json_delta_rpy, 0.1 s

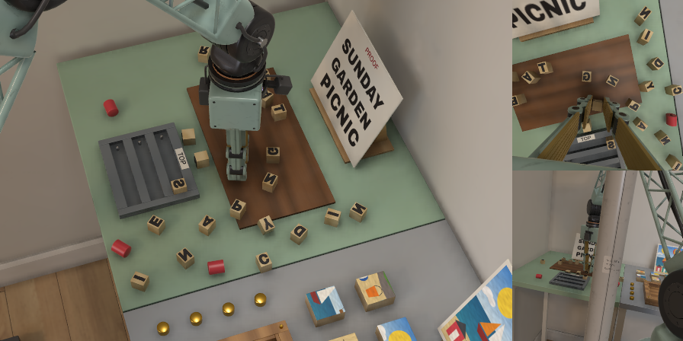R 680 361 39, 0 0 -100, -39 -92 0, 29. Camera 397 -495 1274, 20 55 -81, 94 -33 1

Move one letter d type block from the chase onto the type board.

{"arm": {"grip": 0.21}}
